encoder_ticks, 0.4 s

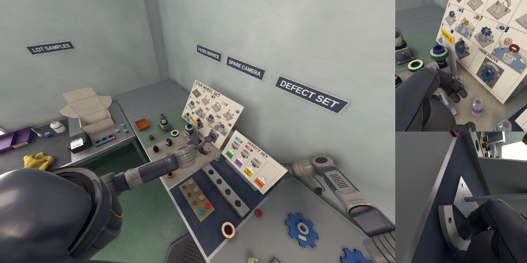R joints 47 58 -87 43 115 -77 -155, 538 -236 897, 44 35 -83, -61 79 0, 8, tips 15 30 124, 16 63 125, 7 44 65, -10 41 58, -21 40 52. L joints 59 40 -101 107 -1 -68 108, 515 123 994, 36 -43 -83, -77 -64 0, 39, tips 15 -20 124, 24 -74 125, 6 -74 125, -10 -40 66, -21 -39 60. Torso joints 715. Base. Camera 110 24 1576, 65 21 -73, 31 -95 0
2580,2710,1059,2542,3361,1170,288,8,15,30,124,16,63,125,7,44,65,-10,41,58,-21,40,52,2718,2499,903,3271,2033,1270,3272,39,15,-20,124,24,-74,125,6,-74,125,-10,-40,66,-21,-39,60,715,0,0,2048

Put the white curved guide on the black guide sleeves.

2657,2770,1056,2723,3356,1309,552,0,17,42,120,17,50,121,7,44,63,-10,42,56,-22,42,51,2717,2500,904,3272,2034,1269,3271,39,15,-20,124,24,-74,125,6,-74,125,-10,-40,66,-21,-39,60,714,0,0,2048
